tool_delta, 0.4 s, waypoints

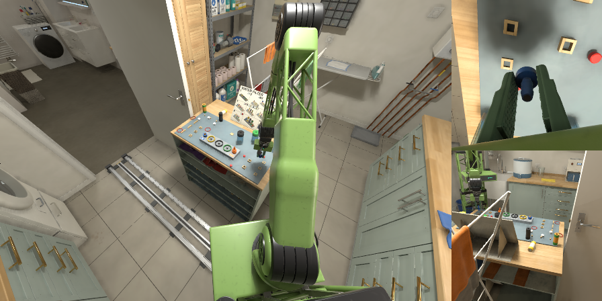R 233 838 651, 0 100 0, -98 0 21, 24. Base. Head -8 50. Camera 1759, 0 77 64, 100 0 0

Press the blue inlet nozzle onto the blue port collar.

R460641451500500500476 B500500500 E501500
